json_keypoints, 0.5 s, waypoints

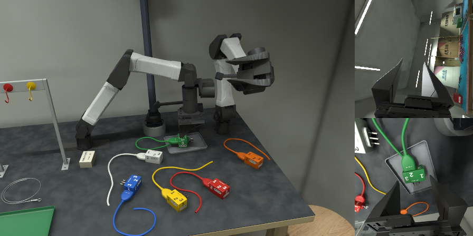R 131 96 72, 0 5 -100, -99 15 0, 75. L 383 190 412, 60 -67 45, 56 -5 -83, 50. Camera 1129 -90 704, -86 15 -49, 18 98 -1
{"right": {"points": [130.5, 89.6, 192.1, 177.9, 88.5, 72.1, 84.2, 103.0, 72.4]}, "left": {"points": [311.7, 270.5, 358.8, 402.9, 188.7, 383.3, 363.8, 192.3, 441.1]}}

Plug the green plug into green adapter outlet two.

{"right": {"points": [129.9, 86.1, 219.2, 177.2, 85.1, 99.2, 83.6, 99.6, 99.6]}, "left": {"points": [311.7, 270.4, 358.7, 403.0, 188.6, 383.2, 363.9, 192.2, 441.0]}}
